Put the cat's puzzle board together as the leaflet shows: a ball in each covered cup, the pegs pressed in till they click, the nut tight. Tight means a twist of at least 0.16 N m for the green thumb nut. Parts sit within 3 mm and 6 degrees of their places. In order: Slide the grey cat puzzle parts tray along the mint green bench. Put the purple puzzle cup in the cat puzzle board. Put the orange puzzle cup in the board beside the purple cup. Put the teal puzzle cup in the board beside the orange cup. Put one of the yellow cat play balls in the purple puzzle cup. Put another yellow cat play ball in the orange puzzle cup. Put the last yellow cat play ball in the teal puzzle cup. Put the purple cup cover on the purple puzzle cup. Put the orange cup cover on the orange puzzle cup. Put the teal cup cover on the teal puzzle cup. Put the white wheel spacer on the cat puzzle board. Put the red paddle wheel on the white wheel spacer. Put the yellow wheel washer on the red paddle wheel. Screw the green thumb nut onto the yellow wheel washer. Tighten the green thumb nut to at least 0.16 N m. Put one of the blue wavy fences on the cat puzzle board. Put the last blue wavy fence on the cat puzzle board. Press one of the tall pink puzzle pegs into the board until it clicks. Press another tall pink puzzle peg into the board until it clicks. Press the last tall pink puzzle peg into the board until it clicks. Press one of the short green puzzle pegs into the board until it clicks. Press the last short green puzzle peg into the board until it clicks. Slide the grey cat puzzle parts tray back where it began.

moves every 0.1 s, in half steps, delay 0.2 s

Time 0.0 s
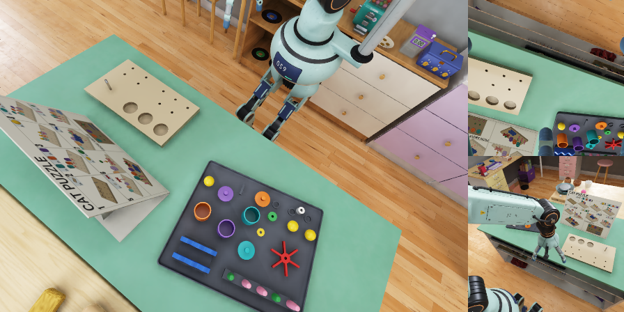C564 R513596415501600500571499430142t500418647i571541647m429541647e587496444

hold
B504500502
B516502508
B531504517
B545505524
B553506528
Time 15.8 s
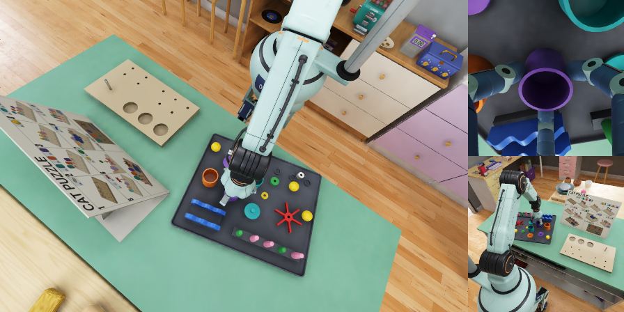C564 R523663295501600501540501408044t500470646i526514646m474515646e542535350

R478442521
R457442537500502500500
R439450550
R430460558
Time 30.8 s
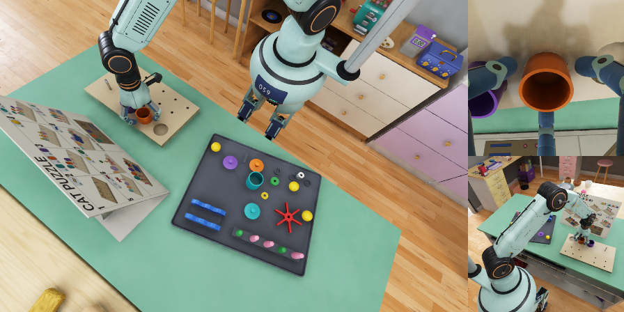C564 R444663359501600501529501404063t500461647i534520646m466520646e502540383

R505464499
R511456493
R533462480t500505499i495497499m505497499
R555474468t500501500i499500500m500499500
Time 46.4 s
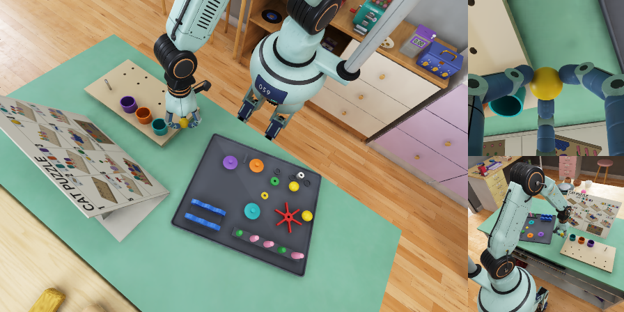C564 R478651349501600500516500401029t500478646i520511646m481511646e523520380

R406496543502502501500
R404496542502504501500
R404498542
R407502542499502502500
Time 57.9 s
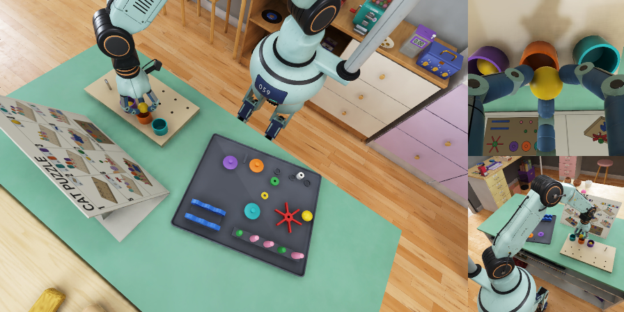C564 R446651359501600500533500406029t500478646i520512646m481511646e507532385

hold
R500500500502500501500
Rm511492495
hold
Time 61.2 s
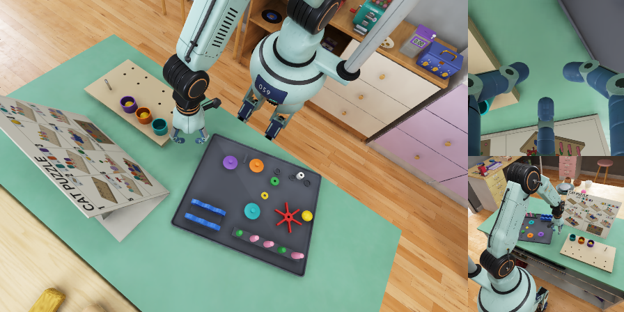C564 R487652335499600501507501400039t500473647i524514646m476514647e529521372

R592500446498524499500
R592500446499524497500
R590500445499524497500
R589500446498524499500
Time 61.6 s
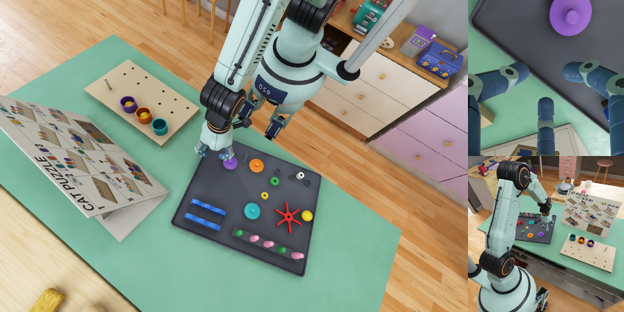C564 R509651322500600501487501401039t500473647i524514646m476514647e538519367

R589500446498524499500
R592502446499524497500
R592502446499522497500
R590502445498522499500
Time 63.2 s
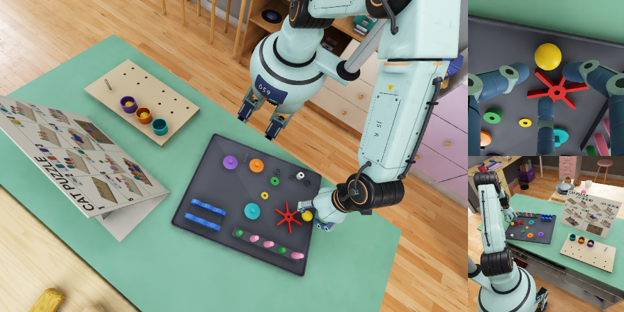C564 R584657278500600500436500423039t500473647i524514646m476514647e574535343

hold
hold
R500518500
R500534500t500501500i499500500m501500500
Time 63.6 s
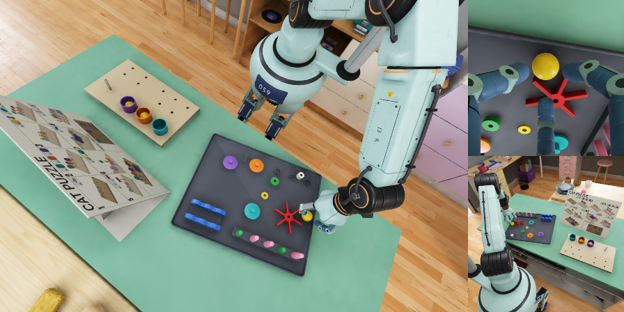C564 R586658278501600500435501424039t500473647i524514646m476514647e574537342

R500540500502500501500t500504498i495497498m505497498
R499534502t500501500i499500500m501500500
R499520502
Ri502501501m498501501
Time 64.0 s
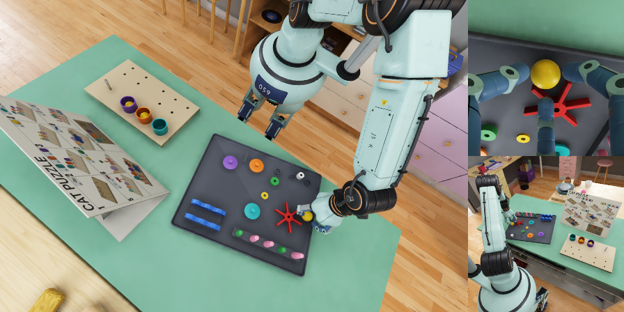C564 R586663278500600501435501424038t500473647i523514646m477514647e575540340

R500500500
Rt500505500i497498500m504498500
hold
Rt500505500i496498500m504497500
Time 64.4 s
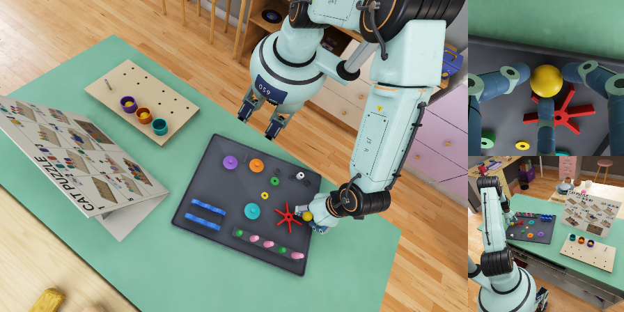C564 R585666278500600501435501424036t500474647i523513646m477513647e575542339

Rt500501500i496498500m501499500
Rt500503498i496498498m504497498
Rt500507497i492495496m509495496
Rt500509496i490494495m511494495
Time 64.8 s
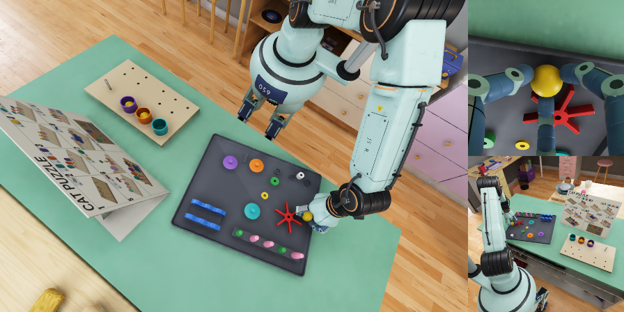C564 R585666278500600501435501424030t500477647i520512647m480512647e575542339

Rt500507498i493495497m509495496
hold
hold
R496486502
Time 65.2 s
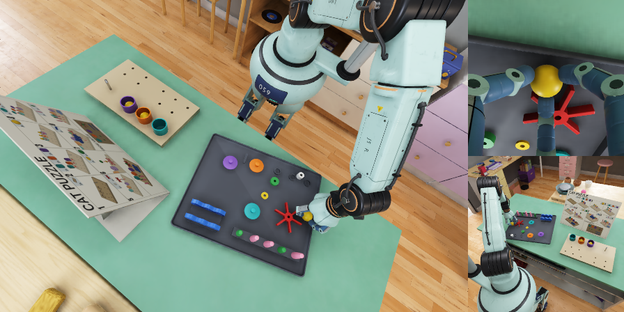C564 R585666278500600501435501424028t500479646i519511646m481511646e575542339

R490470505
R470462519
R446460531
R427466542
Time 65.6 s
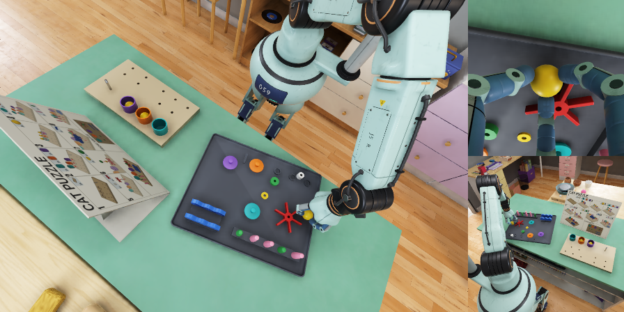C564 R584662279500600501435501424028t500478647i520511646m481511646e574540340

R416472550
R412478552
R410482551t500508497i490495496m510494496
R409486553t500508496i490495495m510494495
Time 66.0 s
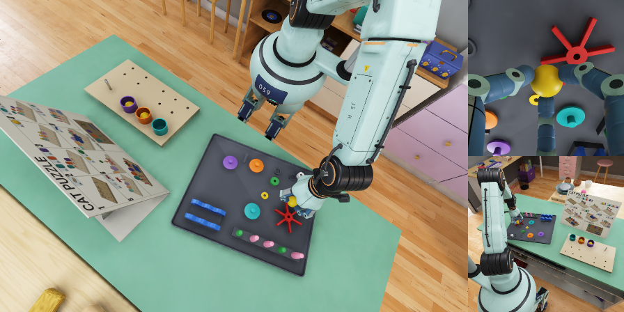C564 R567655288501600501435501424028t500478647i520511646m481511646e566530347

R409488553t500509496i489494495m511493495
R409490553501502503500
R409490553
R410492551
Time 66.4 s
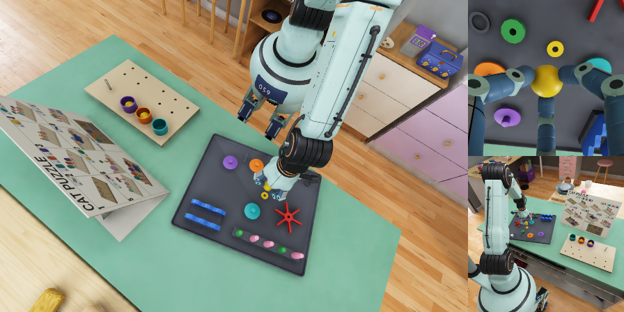C564 R547652299501600501435501424027t500479646i519511646m481511646e556523355

R409492553
R409494553
R409494553
R409496553
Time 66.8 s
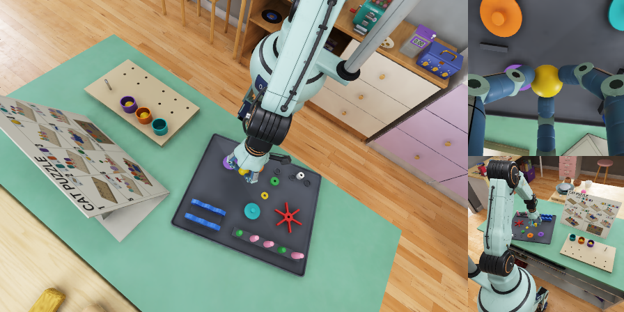C564 R527650311500600500435500424027t500479646i519511646m481511646e548520362

R409496553
R409498553
R410498551
R410498551502502501500
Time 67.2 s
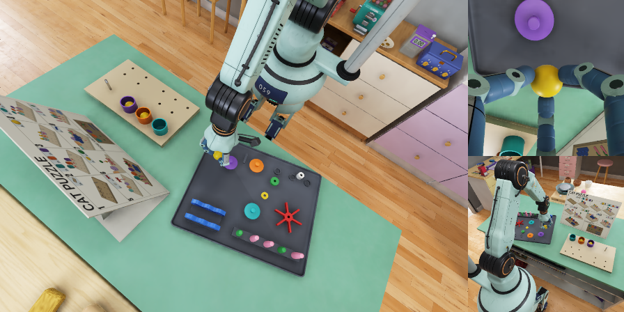C564 R507649322500600500435500424027t500479646i519511646m481511646e539519368

R409498553
R408500554
R409502553
R411502554
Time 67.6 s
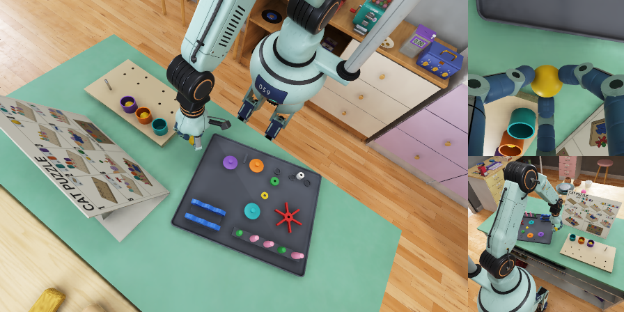C564 R487649333501600500434501425027t500479646i519511646m481511646e530520373

R412502552
R420504547
R432506538
R456512527
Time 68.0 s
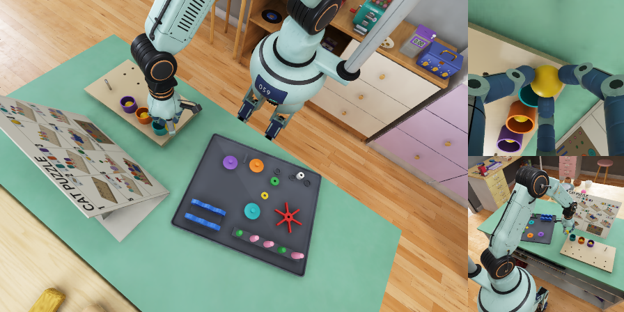C564 R470649343501600500434501425027t500479646i519511646m481511646e520524378

R476514513
R491510504
hold
hold
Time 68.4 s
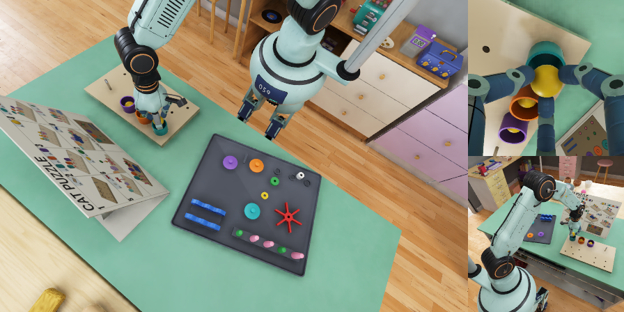C564 R459652349501600500434501425027t500479646i519511646m481511646e514528380

hold
R500510500
R500518500
R500522500
R500518500t500507497i492495496m509495496
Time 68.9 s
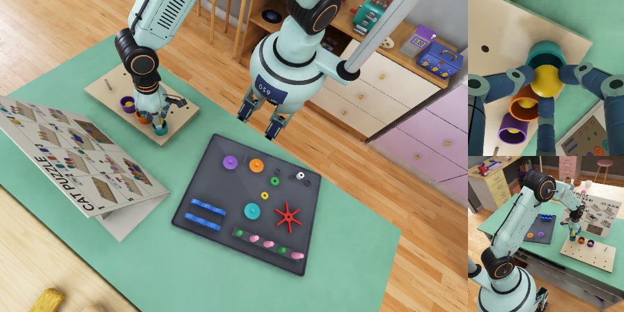C564 R459653349500600501434500425027t500479646i519511646m481511646e514529379

R500510500t500502499i497498499m503498499
Rt500499500i501501500m499501500
Rt500497500i503502500m497502500
Rt500496500i504502500m496502500
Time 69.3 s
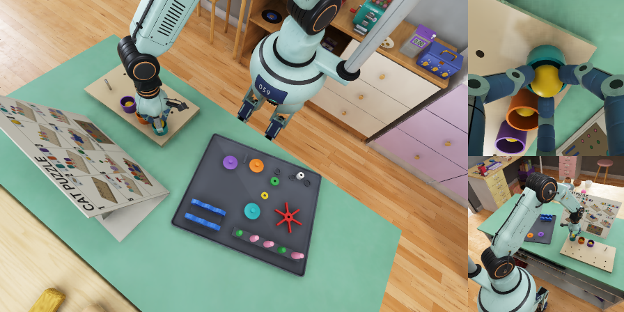C564 R459657349500600501434501425028t500479646i519511646m481511646e512531379

hold
Rt500497500i502501500
Rt500498500
hold
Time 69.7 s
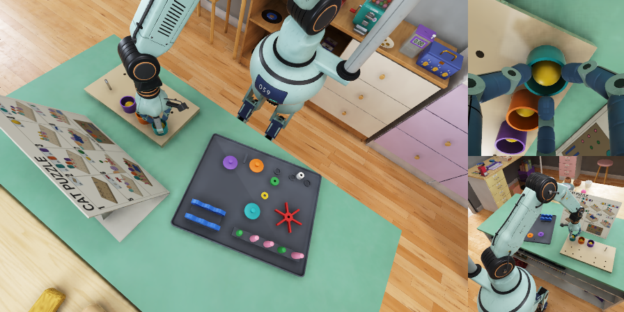C564 R459657349500600501434501425035t500475646i522513646m478513646e512531379

hold
R509490496500498500500t500499500m499500500
R524480491500492500500t500504500i497498500m504498500
R547478480500484500500
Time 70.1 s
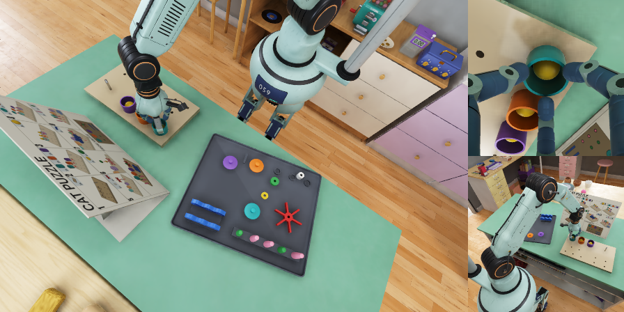C564 R459657349500600501434501425038t500473646i524514646m477514647e512531379

R569482467500476500500t500504500i497498500m504498500
R579488462500468500500t500504500i496498500m504498500
R581492463500464500500t500501500i499500500m501499500
R576496467501464498500t500504499i495497499m506497498
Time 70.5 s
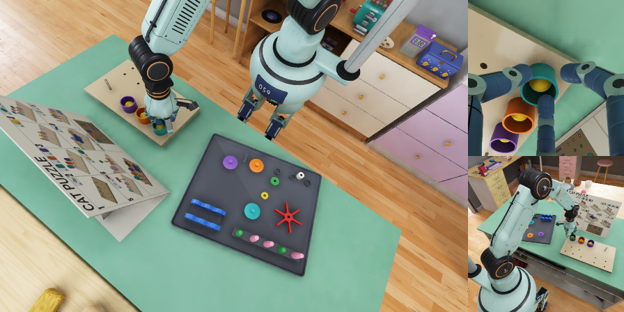C564 R469653345500600500443500418032t500476646i521512646m480512647e519525377

R574498468501464498500t500501500i498499500m501499500
R572500467499462497500t500503499i496498499m504497498
R571502468498462499500t500499501i501501501m499501501
R571504468498462499500t500503500i497498499m504498499
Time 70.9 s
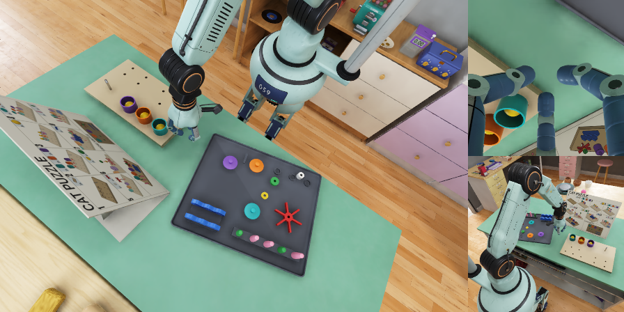C564 R486651338500600501467501406024t500480646i517510646m484510646e527521374

R572506467501462498500t500499501i501500501m498501501
R575508466501464498500
R580512465498464499500i502501501
R580518465498468499500
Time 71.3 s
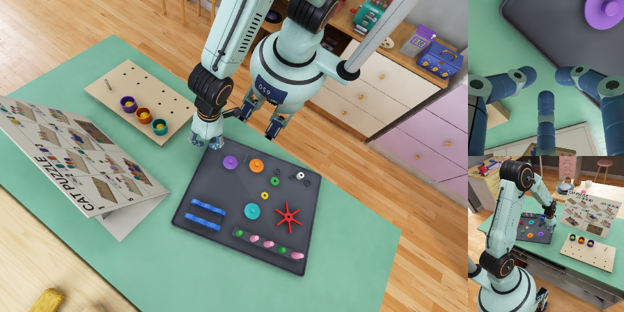C564 R502652331500600501496501400021t500481646i516509646m485509646e534519371

R571526468501474498500
R547530477501482498500
R521526489498490499500
R507516497
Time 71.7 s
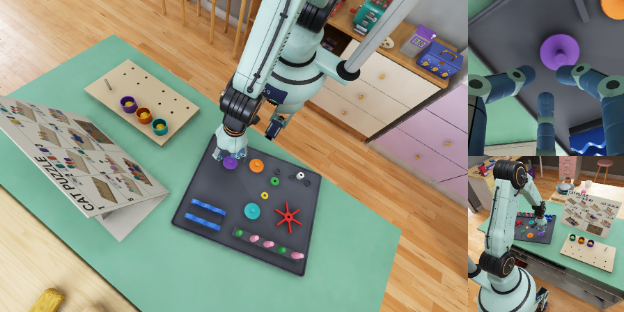C564 R519656323500600501520501402025t500479647i518510647m483510646e541520365

hold
hold
hold
R500512500
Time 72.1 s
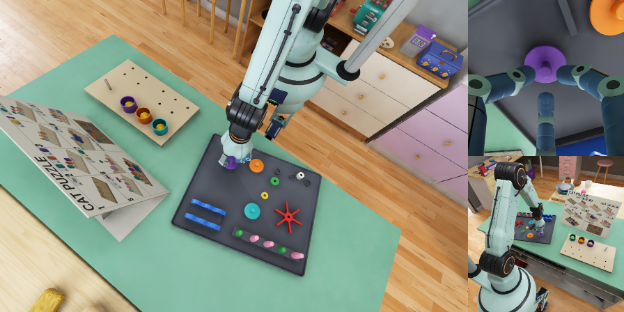C564 R522660322500600500525500403025t500479647i518510647m483510646e541522363

R500526500t500502500i499500500m501500500
R500530500t500504498i495497498m505498498
R500526500t500503500i497498500m503499500
R500516500t500504499i494497498m505497498
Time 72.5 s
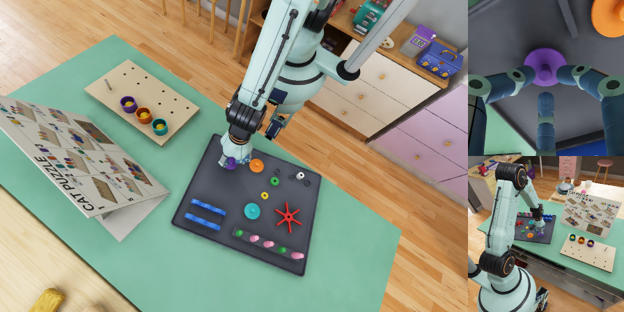C564 R522663322501600500524500403024t500480647i518510647m483510646e540524361

Rt500501501i500500501m500500501
Rt500504499i495497498m504497498
Rt500503500i498499501m501499501
Rt500504500i497498501m502498501
